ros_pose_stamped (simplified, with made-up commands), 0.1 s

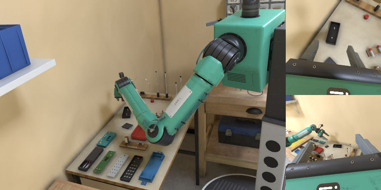R 373 -313 478, 64 76 -7, 76 -64 3, 110. L 668 217 167, 49 -47 -74, -77 -63 -11, 73. Base. Camera -338 1208 887, 59 -67 -45, -78 -61 -11
right_pose: {position: {x: 0.3731, y: -0.3134, z: 0.4784}, orientation: {x: -0.659, y: -0.319, z: -0.623, w: 0.277}}
right_gripper: {position: 0.1100}
left_pose: {position: {x: 0.6678, y: 0.2173, z: 0.1672}, orientation: {x: 0.832, y: -0.419, z: 0.347, w: 0.109}}
left_gripper: {position: 0.0729}
base: {forward: 0.0000, left: 0.0000, turn_left: 0.000}

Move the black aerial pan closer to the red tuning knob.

right_pose: {position: {x: 0.3730, y: -0.3133, z: 0.4782}, orientation: {x: -0.659, y: -0.319, z: -0.622, w: 0.277}}
left_pose: {position: {x: 0.6916, y: 0.1932, z: 0.1239}, orientation: {x: 0.842, y: -0.436, z: 0.297, w: 0.113}}
left_gripper: {position: 0.0699}
base: {forward: -0.0001, left: -0.0001, turn_left: 0.000}
